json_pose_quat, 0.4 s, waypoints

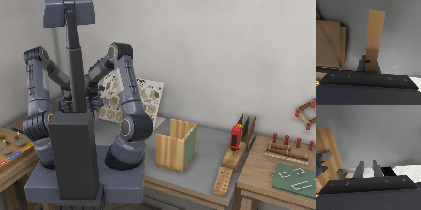R 438 64 171, -1 0 -100, -39 -92 0, 26. L 527 208 106, 0 0 -100, -38 -93 0, 15. Base. Camera -1152 -315 1019, 90 2 -43, 2 -100 0
{"right": {"position": [0.438, 0.064, 0.171], "rotation": [0.001, 0.980, -0.199, -0.003], "gripper": 0.026}, "left": {"position": [0.527, 0.208, 0.106], "rotation": [0.002, -0.981, 0.192, 0.000], "gripper": 0.015}, "base": [0.000, 0.000, 0.000]}

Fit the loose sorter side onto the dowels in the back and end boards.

{"right": {"position": [0.439, 0.066, 0.170]}, "left": {"position": [0.527, 0.209, 0.105], "rotation": [0.001, -0.981, 0.192, 0.000], "gripper": 0.000}, "base": [-0.002, -0.005, 0.000]}
